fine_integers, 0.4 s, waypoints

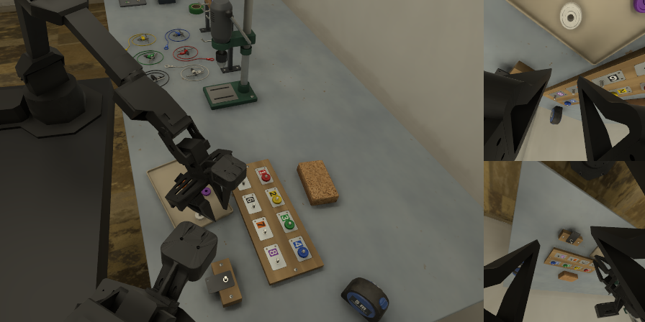R 318 -163 160, 17 20 -96, -77 64 0, 66. L 413 64 57, 30 -34 -89, 76 65 0, 34. Camera 360 -272 612, 18 63 -76, 97 -22 4
31797,-16275,16021,-12246,26224,1652,6600,41277,6441,5681,11255,24574,-2660,3422

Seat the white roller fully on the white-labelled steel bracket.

31798,-16216,16101,-12234,26182,1646,6600,37580,9130,3681,11718,24741,-2513,3410
